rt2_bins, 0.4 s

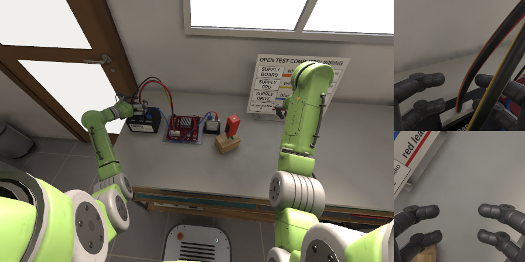R 550 -336 1081, 20 -28 -94, -82 -57 -1, 45, tips 18 -31 131, 18 30 131, -18 31 131, -18 -30 131. L 685 349 994, 83 -43 -36, -46 -89 1, 35, tips 18 25 131, 18 -25 131, -18 -25 131, -18 25 130. Base. Camera 106 8 1587, 58 5 -81, 9 -100 0

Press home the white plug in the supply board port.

0 128 128 128 128 128 128 165 128 128 128 128 128 128 128 128 128 128 128 128 115 134 131 129 125 123 184 128 128 128 128 128 128 128 128 128 128 128 128 128 128 128
